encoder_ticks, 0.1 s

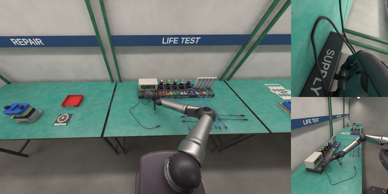R joints 41 97 69 86 -15 -18 -146, 747 96 57, 89 -15 -42, 20 98 7, 0, tips 13 39 105, 18 60 108, 6 44 65, -10 42 58, -22 41 52. Torso joints 702. Base. Camera 22 151 786, 67 -2 -74, -3 -100 0
2511,3150,2838,3027,1876,1844,388,0,13,39,105,18,60,108,6,44,65,-10,42,58,-22,41,52,702,0,0,2048

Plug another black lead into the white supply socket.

2514,3152,2838,3031,1875,1843,382,10,17,27,107,17,66,107,6,42,73,-10,40,66,-21,39,59,702,0,0,2048
